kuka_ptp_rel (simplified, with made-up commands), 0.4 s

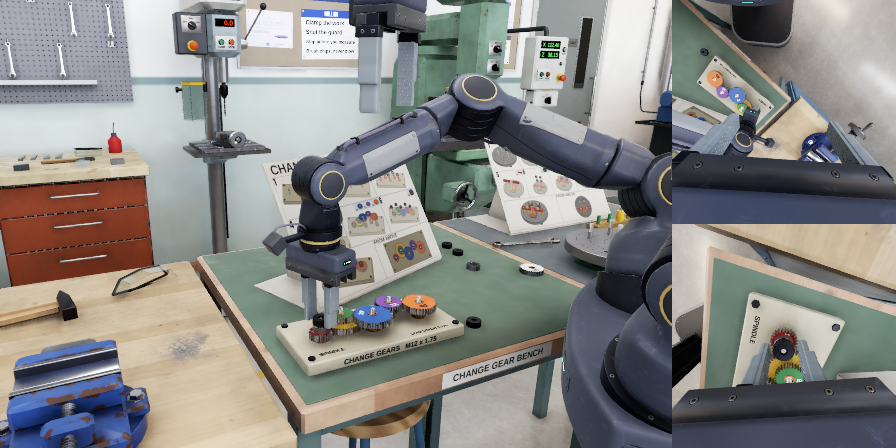R joints -15 73 32 61 -52 72 162, 543 84 65, 0 0 -100, 95 -30 0, 34. L joints -21 9 1 78 -19 100 20, 402 194 417, 0 0 -100, 0 100 0, 110. Torso joints 576. Base. Camera 206 764 449, 40 -87 -29, -91 -42 1

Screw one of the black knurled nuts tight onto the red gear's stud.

R: PTP_REL {A1 1.39, A2 0.52, A3 2.87, A4 0.57, A5 -2.83, A6 0.83, A7 -12.94}
L: PTP_REL {A1 0.02, A2 0.00, A3 -0.01, A4 0.05, A5 0.01, A6 -0.06, A7 -0.01}
